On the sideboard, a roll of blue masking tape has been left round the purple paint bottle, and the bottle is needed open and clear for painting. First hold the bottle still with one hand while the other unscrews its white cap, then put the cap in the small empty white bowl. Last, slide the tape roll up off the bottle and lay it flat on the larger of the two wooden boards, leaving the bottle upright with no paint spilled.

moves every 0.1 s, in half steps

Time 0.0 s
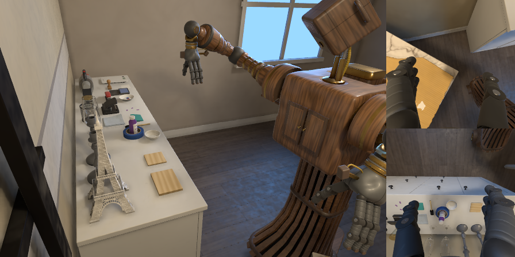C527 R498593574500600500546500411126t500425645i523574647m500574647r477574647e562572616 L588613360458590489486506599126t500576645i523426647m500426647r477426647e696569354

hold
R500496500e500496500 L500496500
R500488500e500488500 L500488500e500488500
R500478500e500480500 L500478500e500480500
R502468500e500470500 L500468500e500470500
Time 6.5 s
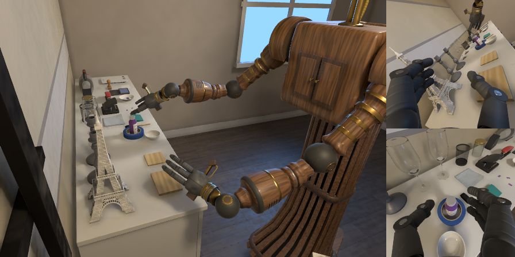C527 R429634558420556523525496597065t500458645i523541646m500541646r477541646e556607573 L487635437427490567544569558067t500543645i523458647m500458647r477458647e606612423

R506508500496504494500 L494550544546510448500
R502502502498502498500 L500548528540508452500
L506546518532506458500
L508540514528506462500
L510536512524504468500
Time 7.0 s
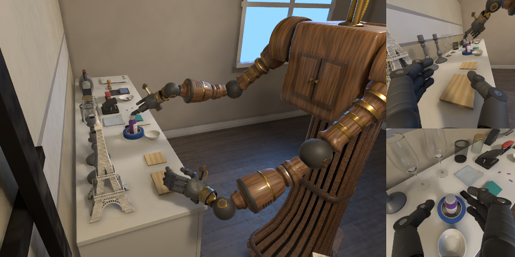C527 R430635558422557523527498596065t500458645i523541646m500541646r477541646e556607573 L488648444429496570568522570067t500543645i523458647m500458647r477458647e601608423

L510530510520504472500
L508522508516502478500
L506516504512502482500
L506514504510502488500
L502506502506500492500
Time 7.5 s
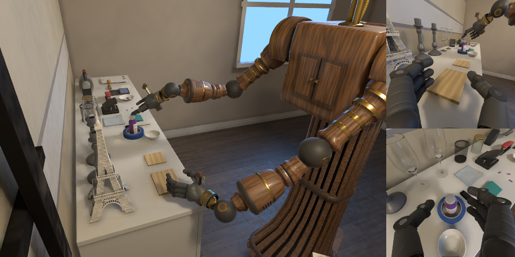C527 R430635558421557523527497596065t500458645i523541646m500541646r477541646e556607573 L489653445430499571571502570067t500543645i523458647m500458647r477458647e599606422

L502502502502500496500
hold
hold
R500500500 L500500500
R498508500
R496520500500500498500
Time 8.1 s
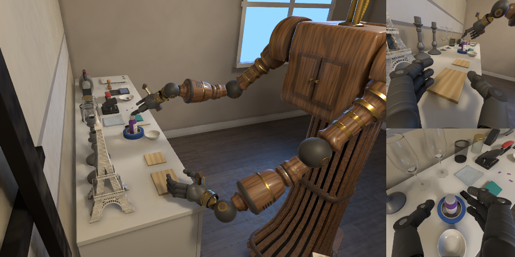C527 R430635558421557523527497596065t500458645i523541646m500541646r477541646e556607573 L490654446430500571571500570067t500543645i523458647m500458647r477458647e600606422

R490536502
R484550504498500496500
R482558504
R484556504500500498500t500504500i500496500m500496500r500496500
R484546504500500498500t500505500i500495500m500495500r500495500
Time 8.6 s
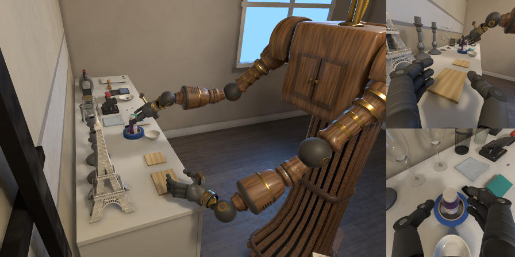C527 R425649559423560523527497596065t500458645i523541646m500541646r477541646e553608566 L490654446430500571571500570067t500543645i523458647m500458647r477458647e600606422

R486534502i500495500m500495500r500495500
R490520502t500504500i500498500m500498500r500498500
R496510504t500512498i500494499m500494499r500494499
R498504502t500504500i500498500m500498500r500498500
Rt500499500i500499500m500499500r500499500
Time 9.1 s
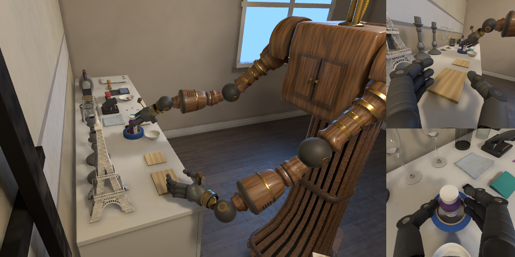C527 R423655560424560523527497596048t500468644i523534646m500534646r477534646e551608562 L490654446430500571571500570067t500543645i523458647m500458647r477458647e600606422

hold
Rt500503500i500496500m500496500r500496500
Ri500490500m500490500r500490500
Rt500505500i500495500m500495500r500495500
Rt500504500i500495500m500495500r500495500
